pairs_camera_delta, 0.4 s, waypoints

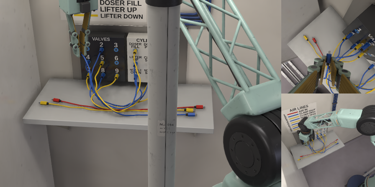R -229 -166 1631, -5 84 54, 83 -26 49, 13. Camera 856, -1 -88 -48

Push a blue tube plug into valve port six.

position x=+90 y=-23 z=+41 rotation rx=+0.1 ry=+22.9 rz=+11.7 grip=-6
